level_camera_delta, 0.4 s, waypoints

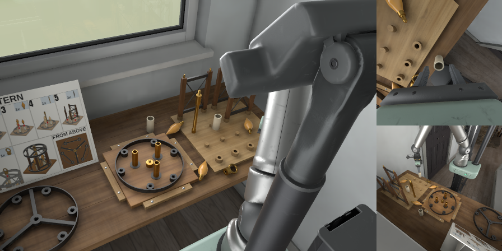R 377 866 868, 0 100 0, 94 0 -33, 52. Camera 1719, 6 67 74, 100 -10 0

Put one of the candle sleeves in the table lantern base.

R499544499500500500500
